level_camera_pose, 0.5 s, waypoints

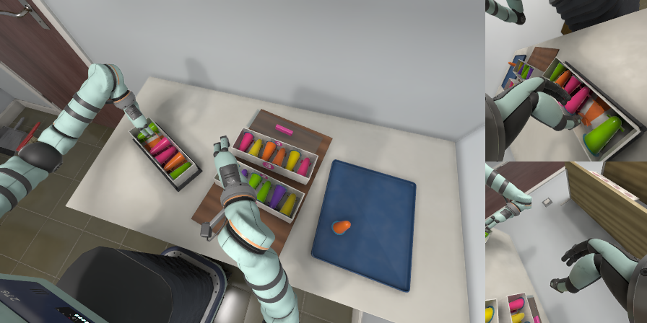R -58 451 223, -5 76 64, -25 -63 73, 38, tips 13 14 104, 18 64 105, 3 65 105. L -374 646 433, -10 98 17, -65 -20 73, 33, tips 13 -16 104, 18 -62 105, 4 -62 105. Base. Camera 760, -4 91 42, 100 5 0
R485613306495576564475437573038t500500500i500500500m500500500 L407661358490598517435480573033t500500500i500500500m500500500 B500500500

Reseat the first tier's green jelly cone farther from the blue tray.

R485613306495576564475437573039t500499500i500499500 L399664367461582542445442561033
